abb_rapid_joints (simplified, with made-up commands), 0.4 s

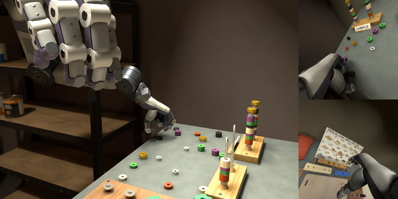R joints 79 6 -67 80 -140 94 -118, 633 53 356, 0 0 -100, 100 0 0, 96, tips 15 -12 123, 21 106 124, 4 106 125, -13 107 122, -28 104 102. L joints -37 20 39 110 8 -63 51, 225 593 23, 1 0 -100, -35 -94 0, 18, tips 17 -24 106, 17 -69 107, 7 -43 74, -10 -41 66, -21 -39 59. Torso joints 856. Camera 870 -72 387, -70 67 -25, 69 72 0
T_ROB_R: MoveAbsJ [78.9,5.6,-66.6,80.2,-139.9,94.0,-117.7], v10, fine, tool0;
T_ROB_R: g_MoveTo 96.0;
T_ROB_R: Set_thumb [15.0,-12.0,123.1];
T_ROB_R: Set_index [21.1,105.6,124.2];
T_ROB_R: Set_middle [4.0,106.3,125.3];
T_ROB_R: Set_ring [-12.5,106.7,121.6];
T_ROB_R: Set_little [-28.1,104.4,102.2];
T_ROB_L: MoveAbsJ [-37.1,19.5,38.6,110.0,8.1,-62.5,51.1], v10, fine, tool0;
T_ROB_L: g_MoveTo 17.8;
T_ROB_L: Set_thumb [16.5,-23.7,106.2];
T_ROB_L: Set_index [17.0,-69.5,107.2];
T_ROB_L: Set_middle [6.6,-43.5,74.3];
T_ROB_L: Set_ring [-9.9,-40.7,66.1];
T_ROB_L: Set_little [-21.0,-39.5,59.5];
Set_torso [855.6];

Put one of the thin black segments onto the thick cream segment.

T_ROB_L: MoveAbsJ [-36.9,19.4,38.4,109.1,7.6,-61.7,51.1], v10, fine, tool0;
T_ROB_L: g_MoveTo 17.7;
T_ROB_L: Set_thumb [16.5,-23.7,106.1];
T_ROB_L: Set_index [16.9,-69.4,107.3];
T_ROB_L: Set_middle [6.6,-43.5,73.6];
T_ROB_L: Set_little [-21.4,-39.4,58.9];
